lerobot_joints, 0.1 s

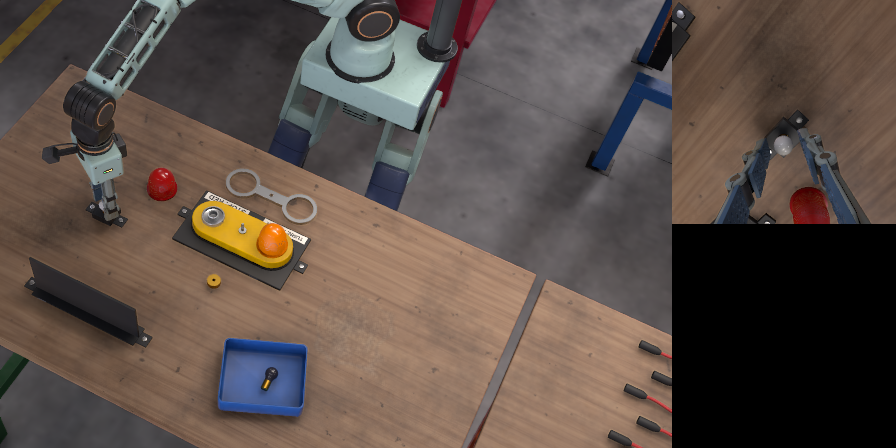R joints 53 58 48 69 -42 70 -152, 576 -295 47, 0 0 -100, -56 -83 0, 41. Torso joints 319. Camera 1472 436 1646, -55 -16 -82, -42 90 10
{"j1.pos": 52.9, "j2.pos": 58.4, "j3.pos": 47.9, "j4.pos": 68.6, "j5.pos": -42.1, "j6.pos": 70.0, "j7.pos": -151.9, "grip.pos": 29, "t1.pos": 319.2}

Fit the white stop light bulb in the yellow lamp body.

{"j1.pos": 52.9, "j2.pos": 58.4, "j3.pos": 47.9, "j4.pos": 68.6, "j5.pos": -42.1, "j6.pos": 70.1, "j7.pos": -151.9, "grip.pos": 14, "t1.pos": 319.2}
